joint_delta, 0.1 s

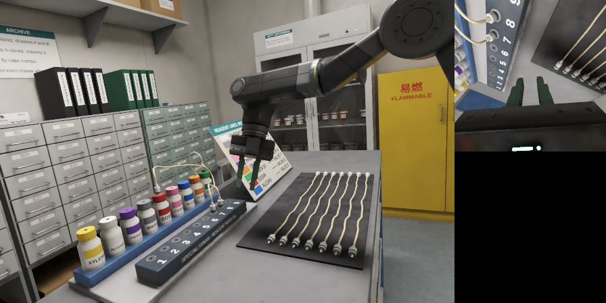R joints 9 40 52 27 88 51, 658 -52 139, 7 45 -89, -86 -42 -28, 23. Torso joints 339. Base. Camera 331 519 356, 53 -82 -19, -85 -52 -13

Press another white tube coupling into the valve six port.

R530501528547517535500 B500500500
